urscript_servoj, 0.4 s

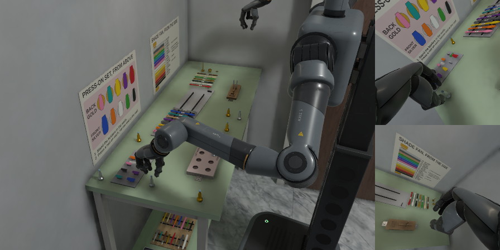R joints 76 132 -78 121 -83 50 -155, 437 -423 353, -1 0 -100, 97 -25 0, 22, tips 17 28 124, 25 66 125, 6 66 124, -13 40 66. L joints -16 50 2 113 49 -55 1, 478 420 74, -1 0 -100, -98 19 1, 22, tips 17 -27 123, 25 -66 124, 6 -66 124, -13 -41 67. Torso joints 738. Base. Camera -5 1107 790, 38 -75 -54, -89 -45 0
servoj([1.3240, 2.3112, -1.3662, 2.1082, -1.4533, 0.8766, -2.7010]) # right
rq_move(198) # right
set_thumb([0.017, 0.028, 0.124]) # right
set_index([0.025, 0.066, 0.125]) # right
set_middle([0.006, 0.066, 0.124]) # right
set_ring([-0.013, 0.040, 0.066]) # right
servoj([-0.2706, 0.8724, 0.0318, 1.9741, 0.8474, -0.9581, 0.0132]) # left
rq_move(196) # left
set_thumb([0.017, -0.027, 0.123]) # left
set_index([0.025, -0.066, 0.124]) # left
set_middle([0.006, -0.066, 0.124]) # left
set_ring([-0.013, -0.041, 0.067]) # left
set_torso([0.738])
set_base([0.000, 0.000, 0.0000])

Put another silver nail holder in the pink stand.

servoj([1.3239, 2.3104, -1.3658, 2.1079, -1.4538, 0.8771, -2.7004]) # right
rq_move(197) # right
set_thumb([0.017, 0.027, 0.124]) # right
servoj([-0.2501, 0.8536, -0.0065, 1.9239, 0.8354, -0.9226, -0.0130]) # left
rq_move(197) # left
set_index([0.025, -0.066, 0.125]) # left
set_middle([0.006, -0.065, 0.124]) # left
set_base([0.000, 0.000, -0.0002])
